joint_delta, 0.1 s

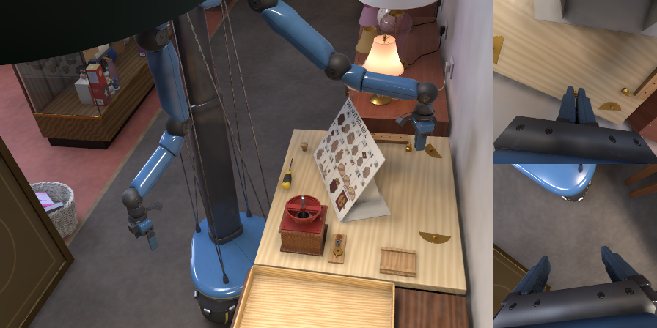R joints 78 -10 71 0 -62 0, 132 -449 726, 0 0 -100, 98 22 0, 94. L joints 30 44 43 0 -88 31, 597 511 988, 0 0 -100, -87 49 0, 8. Torso joints 831. Base. Camera 1556 -715 2111, -70 37 -61, 53 84 -10

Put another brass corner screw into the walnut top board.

L451515494500491569492 B500500500
